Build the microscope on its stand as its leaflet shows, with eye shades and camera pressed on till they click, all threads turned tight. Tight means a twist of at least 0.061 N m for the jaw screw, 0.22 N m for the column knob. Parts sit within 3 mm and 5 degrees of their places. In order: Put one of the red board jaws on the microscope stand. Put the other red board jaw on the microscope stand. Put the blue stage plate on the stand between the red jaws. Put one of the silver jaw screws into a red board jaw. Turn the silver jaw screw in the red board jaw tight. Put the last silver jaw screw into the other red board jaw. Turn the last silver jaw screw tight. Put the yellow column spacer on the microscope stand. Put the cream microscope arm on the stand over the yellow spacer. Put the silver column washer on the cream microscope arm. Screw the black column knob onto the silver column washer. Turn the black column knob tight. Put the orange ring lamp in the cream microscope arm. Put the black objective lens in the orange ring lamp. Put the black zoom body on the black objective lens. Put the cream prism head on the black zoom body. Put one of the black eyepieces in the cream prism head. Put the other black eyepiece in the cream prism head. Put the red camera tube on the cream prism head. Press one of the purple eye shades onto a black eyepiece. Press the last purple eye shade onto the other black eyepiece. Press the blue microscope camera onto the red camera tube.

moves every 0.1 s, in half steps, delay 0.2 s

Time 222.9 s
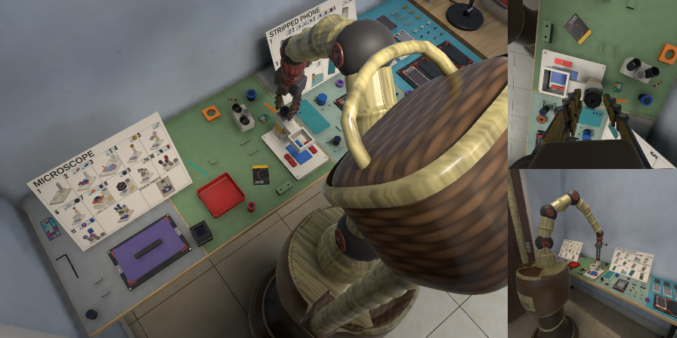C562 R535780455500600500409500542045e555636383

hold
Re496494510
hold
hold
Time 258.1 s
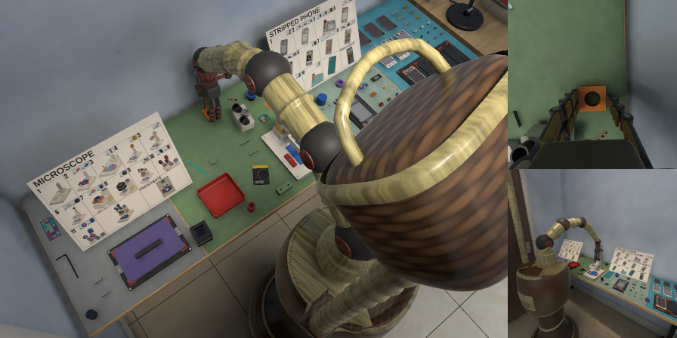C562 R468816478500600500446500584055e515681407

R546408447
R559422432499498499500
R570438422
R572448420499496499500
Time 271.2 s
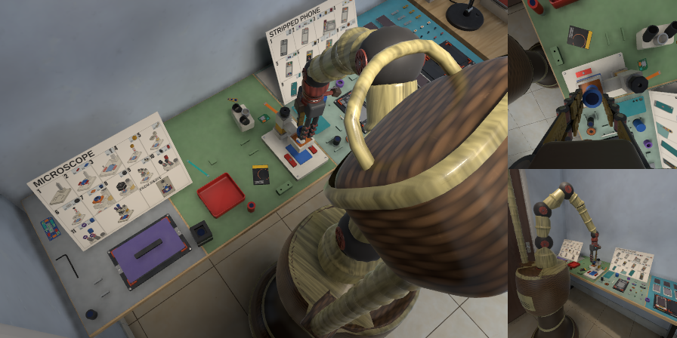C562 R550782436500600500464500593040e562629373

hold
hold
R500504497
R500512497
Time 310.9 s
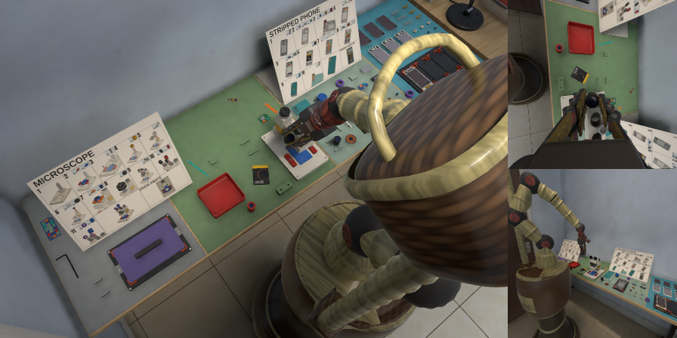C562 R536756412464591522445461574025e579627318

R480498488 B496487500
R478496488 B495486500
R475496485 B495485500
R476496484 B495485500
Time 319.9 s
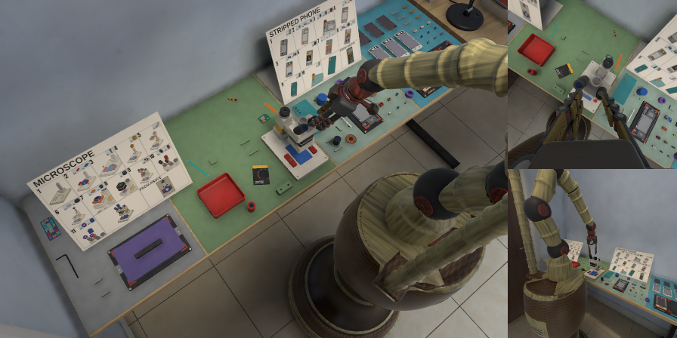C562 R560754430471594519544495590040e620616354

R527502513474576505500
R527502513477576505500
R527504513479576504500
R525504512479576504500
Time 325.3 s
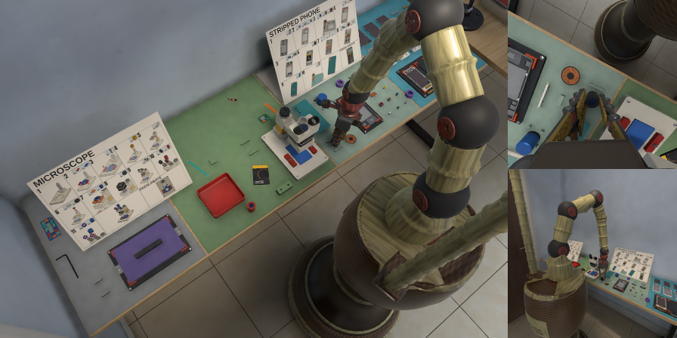C562 R586812446500600500460500408025e598643415

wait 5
R502496496
hold
hold
hold
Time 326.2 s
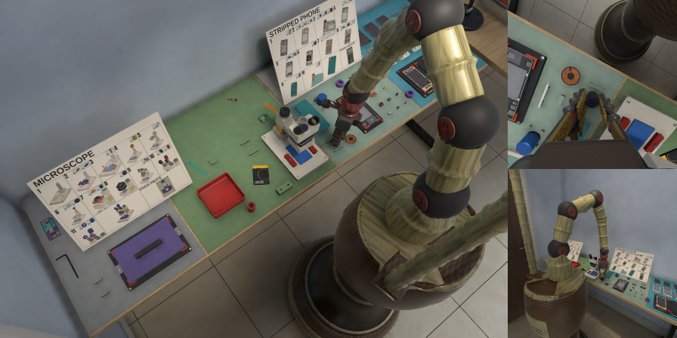C562 R587812446500600500460500408025e598643415

R500472497
R500442497
R497408497501498501500
R497390494501496501500
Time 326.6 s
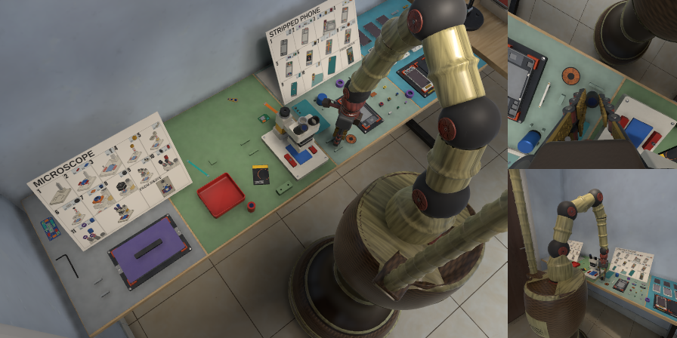C562 R587809446500600500460500408025e599642414

R493380493503490503500
R489378491503486503500
R482378490507478504500
R475382485511468506500
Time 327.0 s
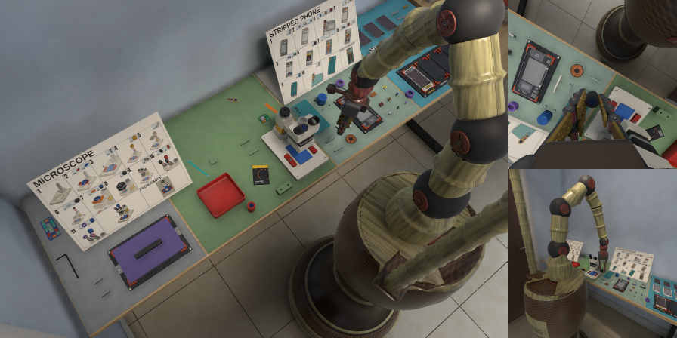C562 R585784445498600503466502406025e606624392

R464394477515456507500
R454408472521444508500
R446430469527434508500
R443452466531430506500
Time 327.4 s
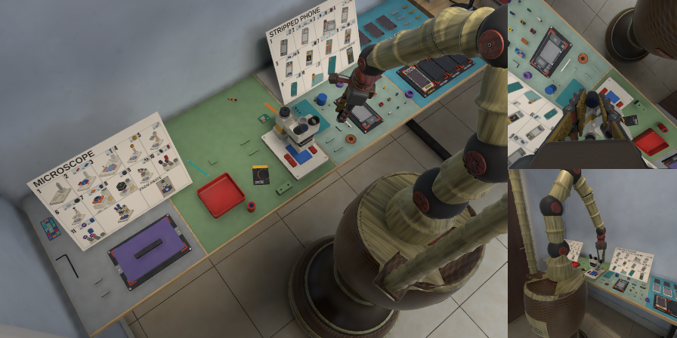C562 R580764442493599511488510401025e612617375

R440468466535428502500e525492440
R443478469535432499500e522496454
R454498475530446499500e510502479
R469516482520464498500e496506501
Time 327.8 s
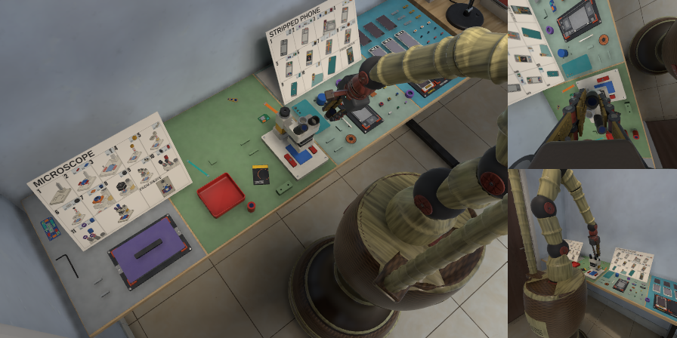C562 R566754434480594529540535415025e619613355

R485514493510480499500e491506508
Re494502506
hold
hold
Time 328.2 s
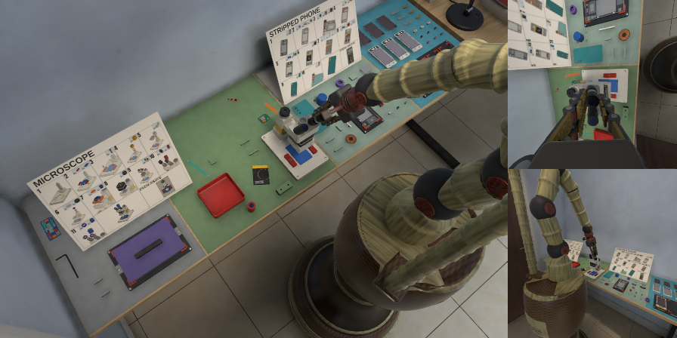C562 R562757432476591534554542427025e619614355

hold
hold
R504500502
hold
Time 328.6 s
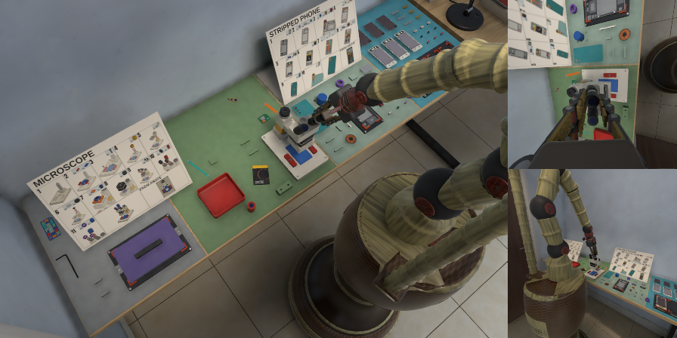C562 R562757432476591534554542427025e619614354

hold
hold
R499500501
R497504503501498501500
R497504503
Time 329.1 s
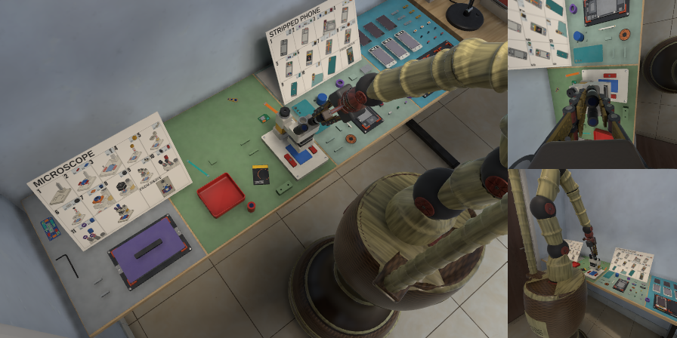C562 R562757432476591534554542427025e619614355

R500504503
R500504503
R500504503
hold
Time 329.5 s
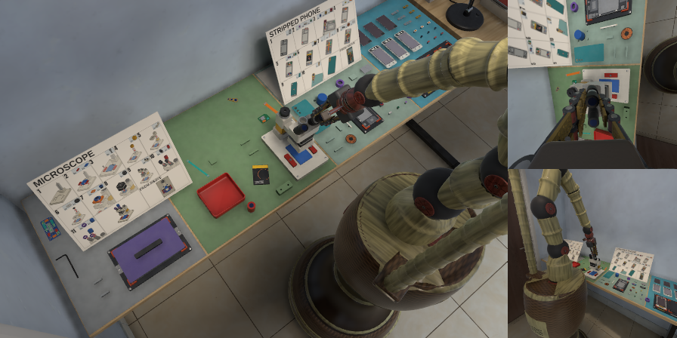C562 R561759433475591534554542427025e617614357

hold
hold
R500506503
R497516506
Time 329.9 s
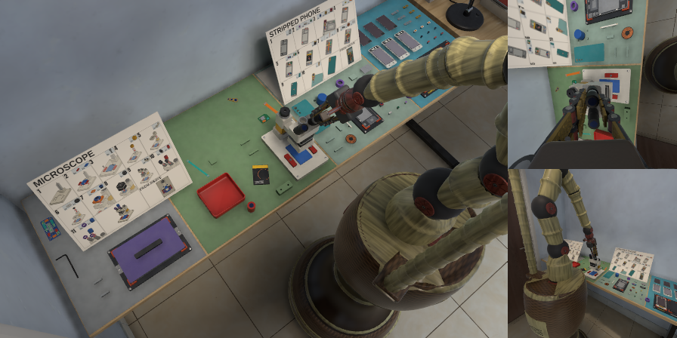C562 R561759433475591534554542427025e617614358

R498518507
R500512506
hold
hold
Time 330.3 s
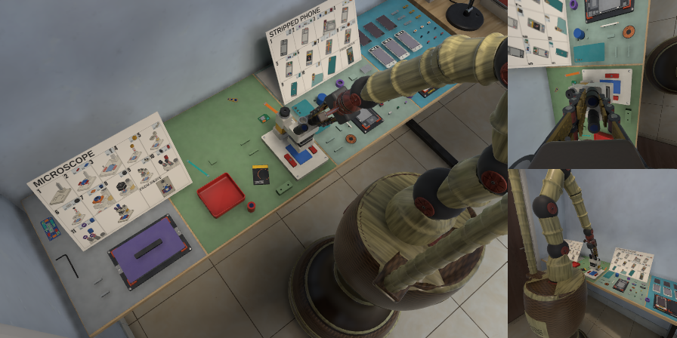C562 R560763435475591534554542427025e614615361

hold
hold
R501498499500500500511
hold
hold
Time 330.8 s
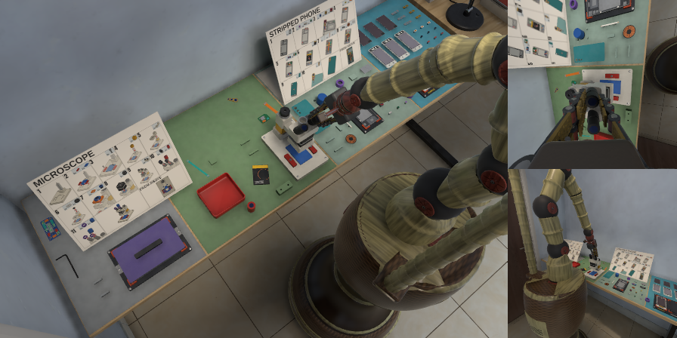C562 R560763435475590534554543427025e614615362

hold
R503498500
hold
hold
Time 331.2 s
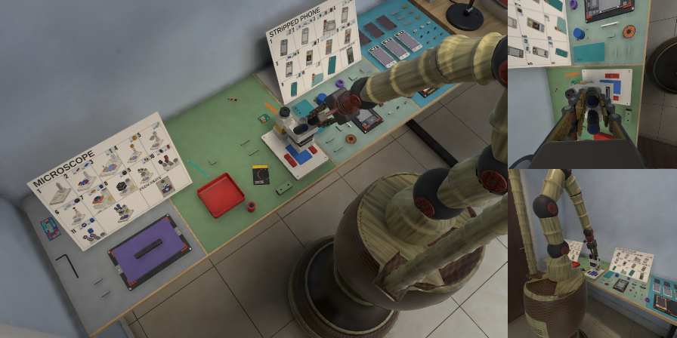C562 R560763435475591534554543427034e614615362

hold
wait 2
R509476492500500500505
R509454480499498499500
R490440463500482492500
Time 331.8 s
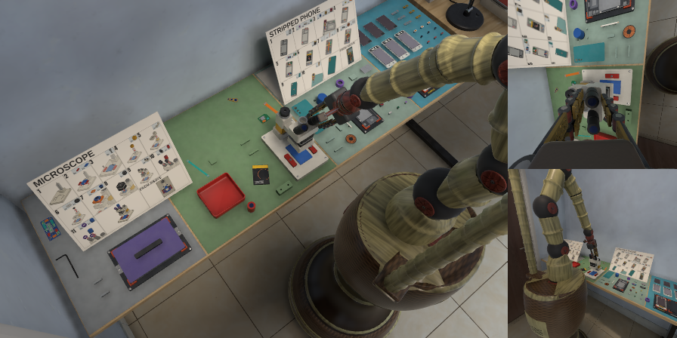C562 R560762434475591534554542427036e615615360

R463446450502462482500
R438476435502444473500
R424512426501434469500
R421540423498430469500
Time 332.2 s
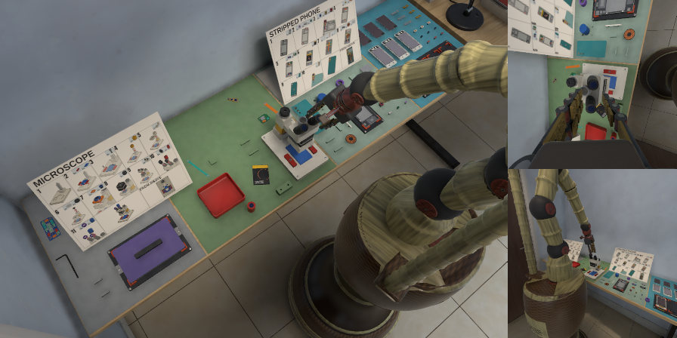C562 R554752424478593530573536443041e621613352

R421548423496430473500
R424552420493430476500
R427552420493430476500
R428554422492430480500
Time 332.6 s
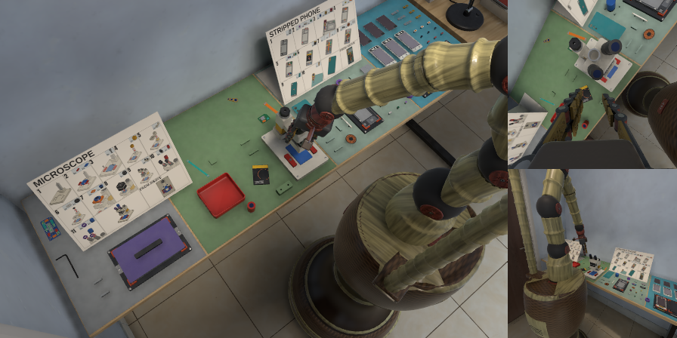C562 R537762409486597520597517485041e606615360

R427556423491430481500
R430562426490432484500
R432566429489434486500
R436574433489438488500
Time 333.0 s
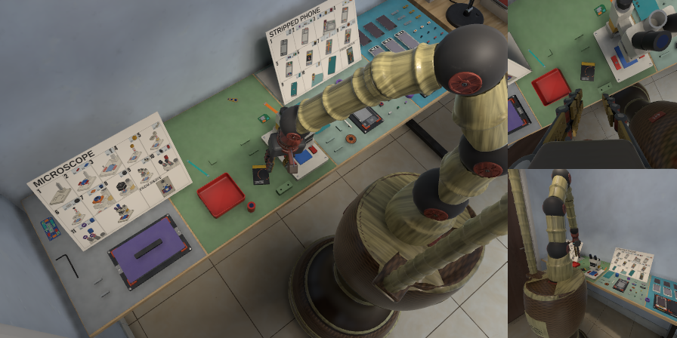C562 R524772395493599512596504526041e591619363

R442580439489444491500
R455590449489454494500
R467592462492466497500
R482578478494480500500
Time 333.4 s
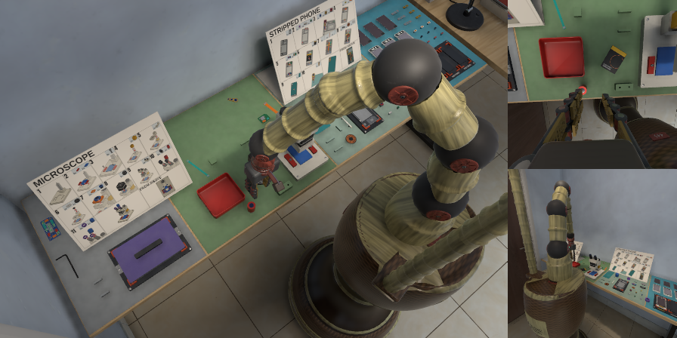C562 R510790381500600503576498565041e565631365

R493556490496490501500
R500528497
R503508500
hold
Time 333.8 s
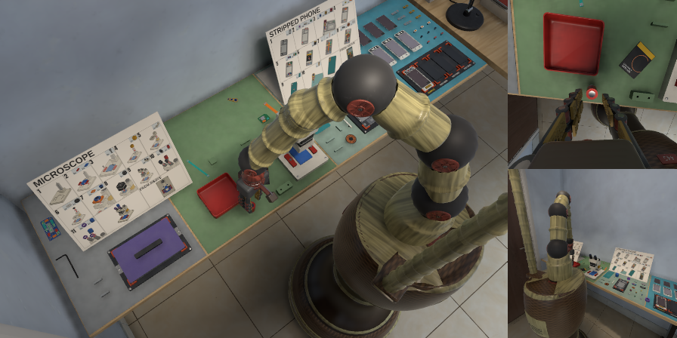C562 R507802378501600500569499572041e556639366

hold
R500518500501500501500
R499536501
R501544501
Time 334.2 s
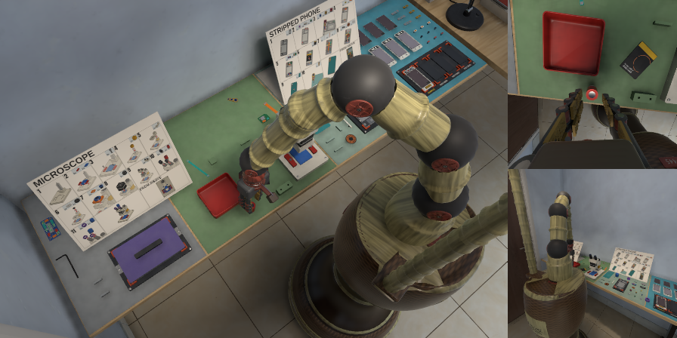C562 R507803378500600500569500572041e555640367

R501534501
R503520500
hold
hold
